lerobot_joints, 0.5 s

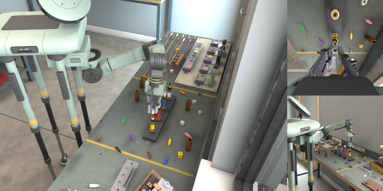R joints -8 106 65 98 67 103 18, 547 -348 1030, -6 -14 -99, 90 -43 0, 16. Torso joints 602. Base. Camera 444 -1230 1854, 5 76 -64, 100 -6 0
{"j1.pos": -8.5, "j2.pos": 105.7, "j3.pos": 65.4, "j4.pos": 98.2, "j5.pos": 67.0, "j6.pos": 102.7, "j7.pos": 17.8, "grip.pos": 13, "t1.pos": 602.5, "forward.pos": 0.0, "left.pos": 0.0, "turn_left.pos": 0.0}

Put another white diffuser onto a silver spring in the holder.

{"j1.pos": -4.9, "j2.pos": 108.2, "j3.pos": 69.0, "j4.pos": 96.5, "j5.pos": 67.8, "j6.pos": 105.2, "j7.pos": 17.0, "grip.pos": 9, "t1.pos": 602.5, "forward.pos": 0.0, "left.pos": 0.0, "turn_left.pos": 0.0}
